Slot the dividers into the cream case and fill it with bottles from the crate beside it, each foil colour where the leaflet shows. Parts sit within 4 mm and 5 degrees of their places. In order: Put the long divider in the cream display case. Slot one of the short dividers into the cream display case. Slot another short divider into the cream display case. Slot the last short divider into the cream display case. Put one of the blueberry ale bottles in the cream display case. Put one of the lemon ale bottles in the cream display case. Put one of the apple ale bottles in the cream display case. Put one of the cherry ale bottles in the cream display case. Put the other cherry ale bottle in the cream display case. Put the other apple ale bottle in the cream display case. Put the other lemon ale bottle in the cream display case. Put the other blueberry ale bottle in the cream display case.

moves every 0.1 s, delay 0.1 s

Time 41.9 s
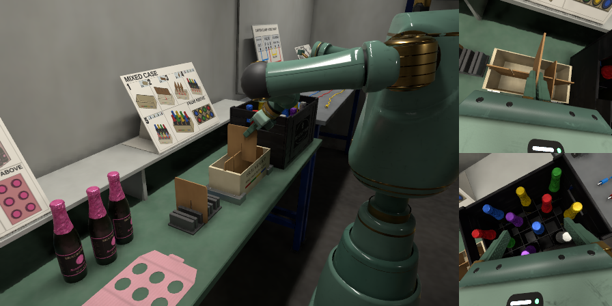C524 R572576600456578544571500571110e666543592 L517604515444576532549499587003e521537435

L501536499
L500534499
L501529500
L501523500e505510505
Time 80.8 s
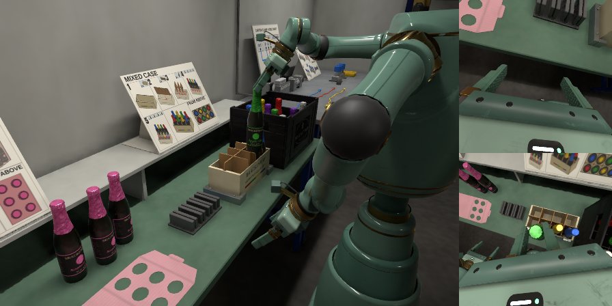C524 R523557500444583500501500600030e589529561 L526634415444576532549499587110e547537352

hold
R501498500
hold
R501499500500500500504
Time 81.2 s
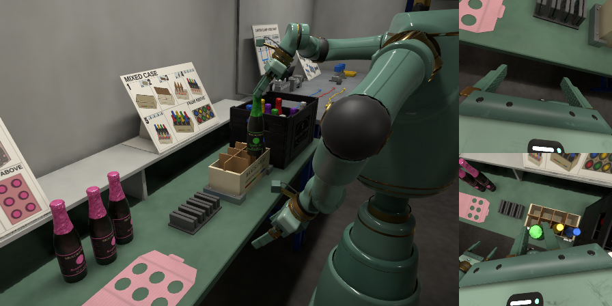C524 R523560500444583501502500600030e589531561 L526634415444576532549499587110e548537352

R501504500
R501509500
R500512500
R498512502
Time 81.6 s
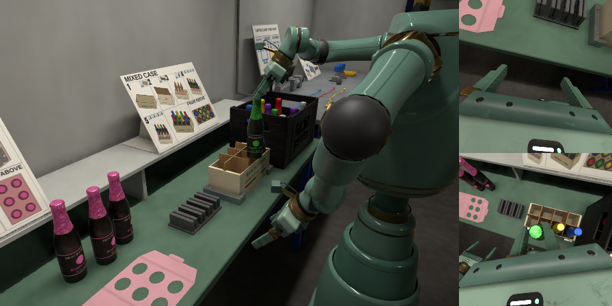C524 R523563500444583500502500600030e590533561 L526634415444576532549499587110e547537352

R493509505
R488504507
R486500508
R487499508
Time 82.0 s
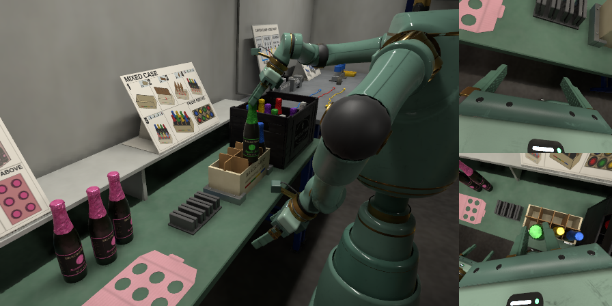C524 R519567503445583501502500600030e590536561 L526634415444576532549499587110e548537352

R490499506
R493500504
R497503502
R500507500e501510498
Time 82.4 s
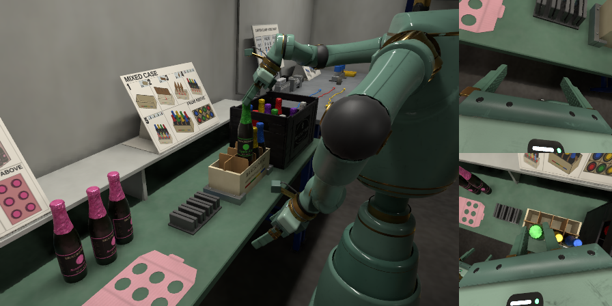C524 R515567505445583501502500600030e590537560 L526634415444576532549499587110e547537352

R502513499e502513498
R502518500
R502526500
R502533499
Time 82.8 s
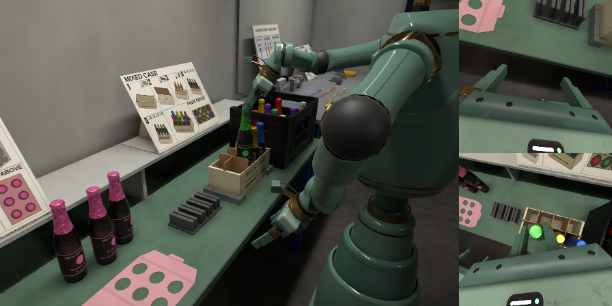C524 R514575505444583501502500600030e591542560 L526634415444576532549499587110e548537352

R502536499
R501532499
R502527499
R502520499
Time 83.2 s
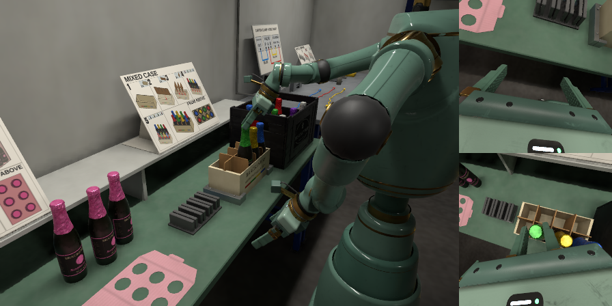C524 R514591505444583501502500600030e593551558 L526634415444576532549499587110e548537352

R501514500
R501509500
R501503500
R502501500501499500500
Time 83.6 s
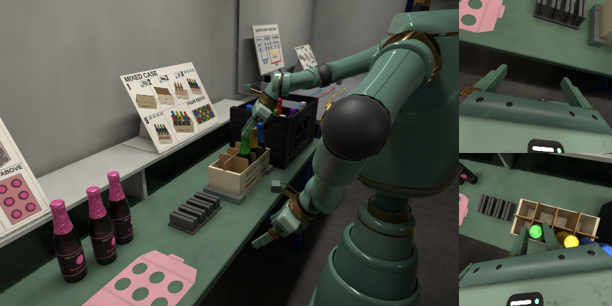C524 R514596505444583501502500600030e595555557 L526634415444576532549499587110e548537352

hold
hold
R500502500500500500512
hold
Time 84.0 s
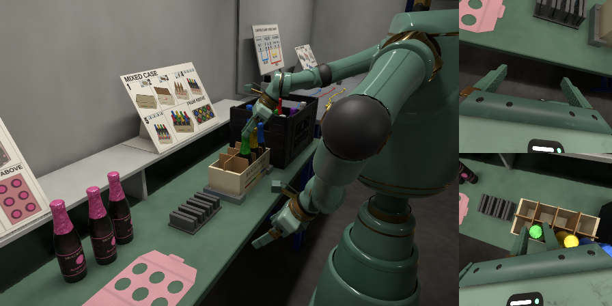C524 R515596505444583500501500600030e595555558 L526634415444576532549499587110e547537352

hold
hold
R501498500
R501490500
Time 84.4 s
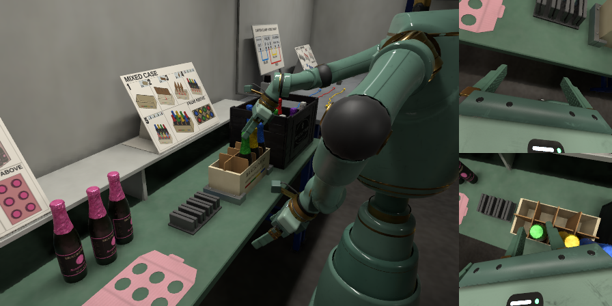C524 R514597505444583500501500600042e595555558 L526634415444576532549499587110e548537352

R501481503500501500504
R504474512500503500500
R509471524501505500500
R516480538501508501500
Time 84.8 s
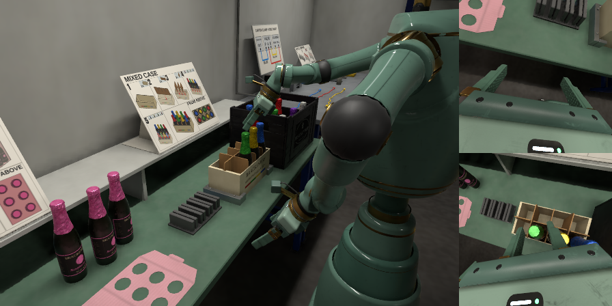C524 R516588508444583502504500600046e595551560 L526634415444576532549499587110e548537352

R520493547500510501500
R521499551500510501500
R521501551501510501500
R521501552501511501500
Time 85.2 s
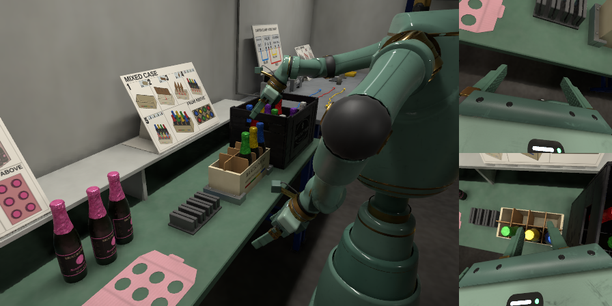C524 R524585528443581510518500598046e604548572 L526634415444576532549499587110e548537352

R522501552501511501500
R522501551501511501500e534500521
R522501550501511501500
R522500551501511501500
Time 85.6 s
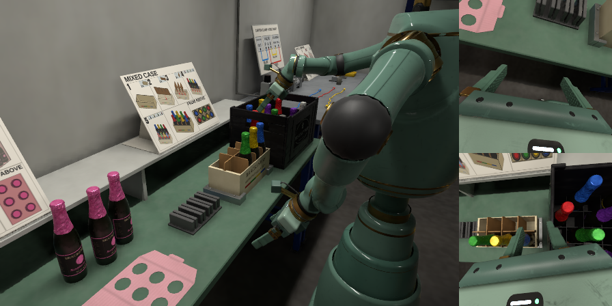C524 R533585550444580521534499594046e619548583 L526634415444576532549499587110e548537352

R522500551500511501500
R521501550500510501500
R521500551501510501500
R522500550501511501500
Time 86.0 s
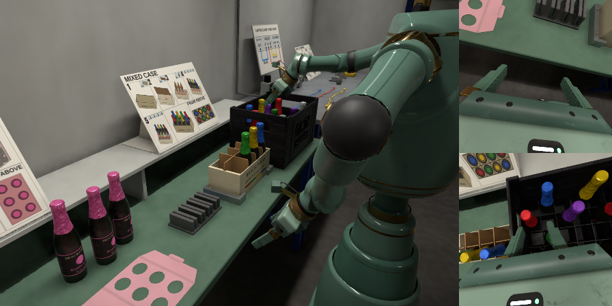C524 R543585573446579530548500588046e635546590 L526634415444576532549499587110e548537352

R522501550501511501500
R522500550501510501500
R522500551501510501500
R522500550501511501500
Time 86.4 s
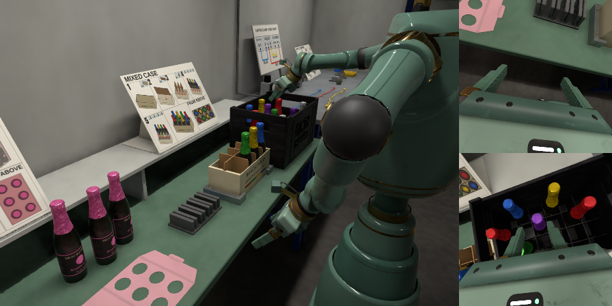C524 R552586595450578539561500579046e648542593 L526634415444576532549499587110e548537352

R522500549501511502500
R520500546501510502500
R518500540501508501500
R514500530500506501500
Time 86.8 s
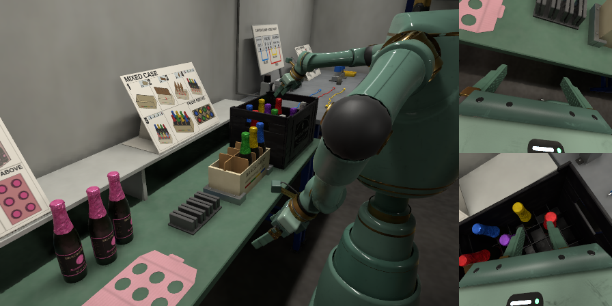C524 R561586616455576547573501569046e658539594 L526634415444576532549499587110e548537352

R509500519500504501500
R504499509
hold
hold
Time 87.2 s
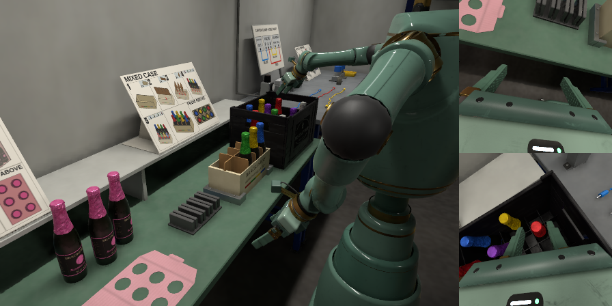C524 R564586623457576549576502565046e661538594 L526634415444576532549499587110e548537352

hold
hold
hold
R500500499
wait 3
R498506502
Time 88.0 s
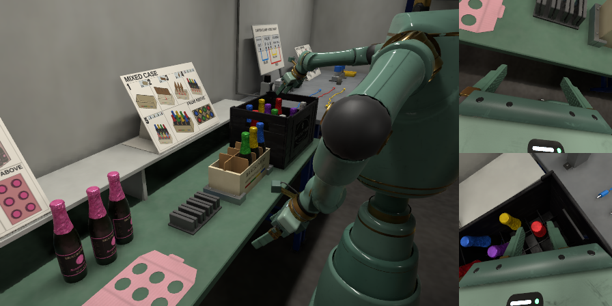C524 R564586623457576549576501565046e661538594 L526634415444576532549499587110e548537352

R496512504
R495518506
R495520507
R495517505
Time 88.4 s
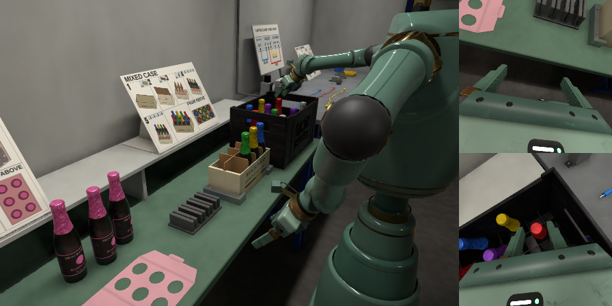C524 R563590624457576549576502565046e659540594 L526634415444576532549499587110e548537352

R496511504501501500500
R499506502
hold
hold
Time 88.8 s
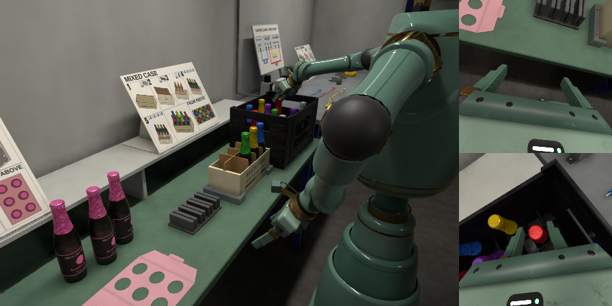C524 R561596626457576549576501565046e656543594 L526634415444576532549499587110e548537352

hold
R500499499500500500460
R500500499500500500460
R500500500500500500460
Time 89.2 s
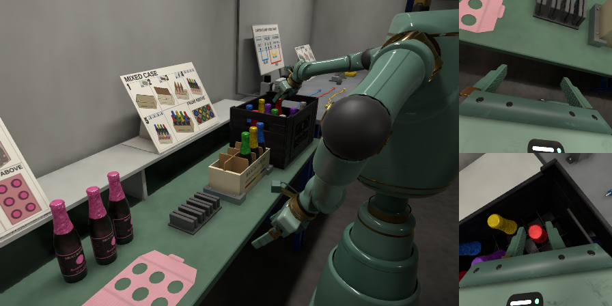C524 R561597626457576550576501565041e656543594 L526634415444576532549499587110e548537352

hold
R500498500
R500490500
R500478500
R499461500
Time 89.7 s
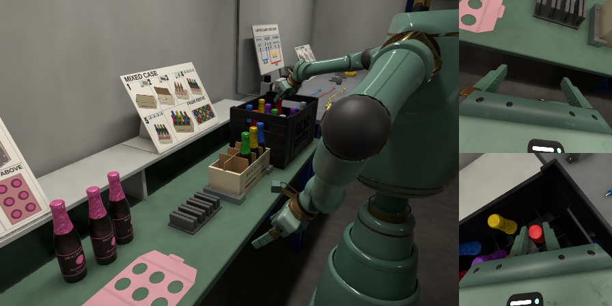C524 R561596626458576549576501565030e656543594 L526634415444576532549499587110e548537352

R499447500
R499442499
R499442500
R499443500
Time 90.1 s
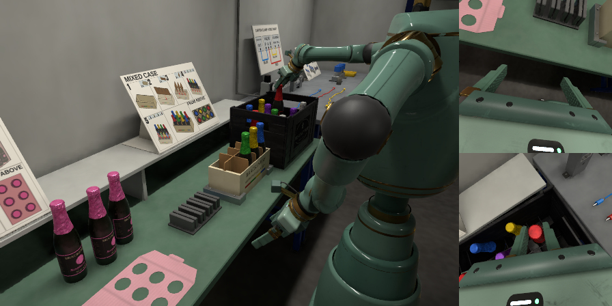C524 R561576626458576549576500565030e657536595 L526634415444576532549499587110e548537352

R500442500
R499441500
R498442498e491479502
R494448487500497502500
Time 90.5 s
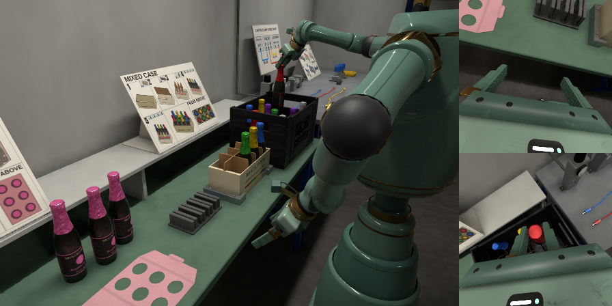C524 R561552626458576549576500565030e654529596 L526634415444576532549499587110e548537352

R489457474500495501500
R484471461500493501500
R480485451500491501500
R479494447500490501500
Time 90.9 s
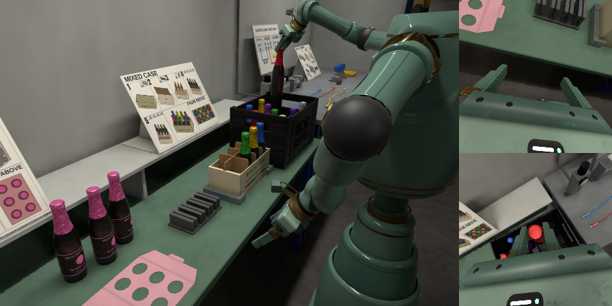C524 R557535616454576546572501570030e648522596 L526634415444576532549499587110e548537351

R479498447501489501500
R480499447500489501500
R480498447500490500500
R480497447500490500500
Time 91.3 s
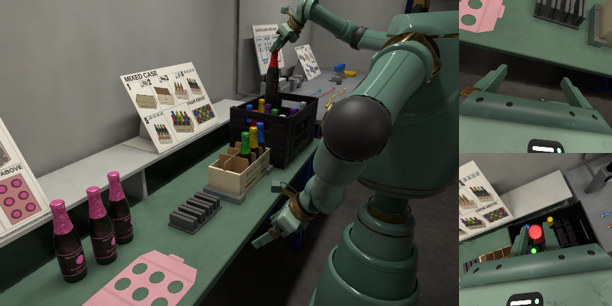C524 R548534593447576538560501580030e639522595 L526634415444576532549499587110e548537351

R480498446500490500500
R480499446500490500500
R480497447501489501500
R480497447500489501500
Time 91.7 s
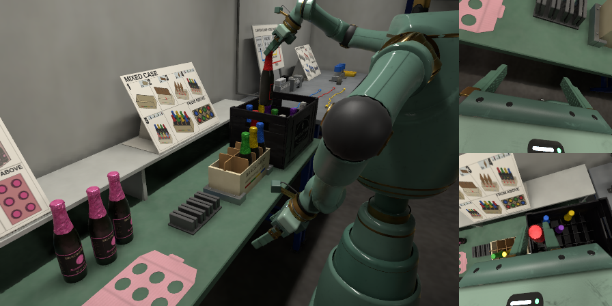C524 R539534570443576530547501588030e626520591 L526634415444576532549499587110e548537351

R481498447500490500500
R481498447500490500500
R481498447500490500500
R481498447500490500500
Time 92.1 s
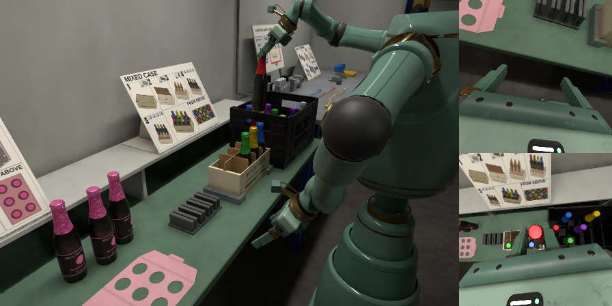C524 R530534547438576521533500594030e612518584 L526634415444576532549499587110e548537351

R481498448501490500500
R481498447500489501500
R481498447500489501500
R482498447500490500500
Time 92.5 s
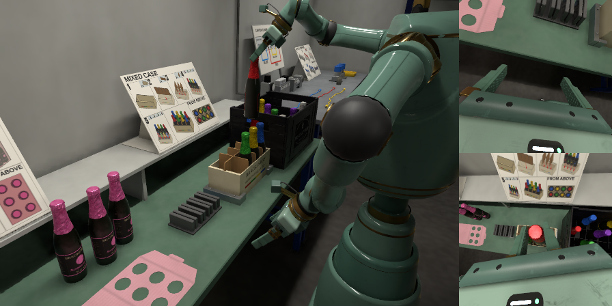C524 R521534524436576512518500598030e598516572 L526634415444576532549499587110e548537351

R482499448500490500500e474504464
R482504449500490500500
R483513452500490500500
R488526463500493501500
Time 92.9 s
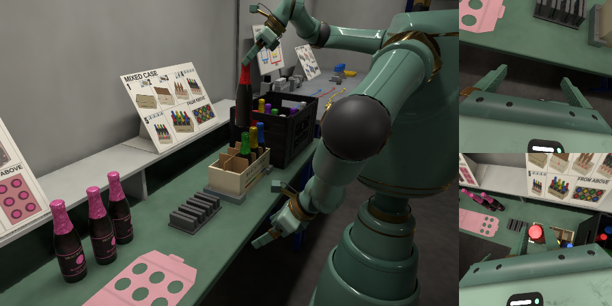C524 R512535500435576502503500600030e586518556 L526634415444576532549499587110e548537352

R492537475500495501500
R497543488500497500500
R500541497
R502532500
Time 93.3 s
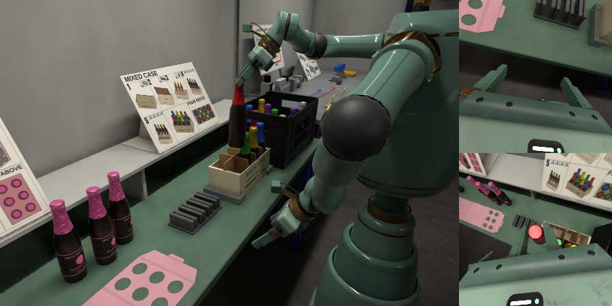C524 R508550488435576497495500600030e582528549 L526634415444576532549499587110e548537352

R502521501
R502509501
hold
hold
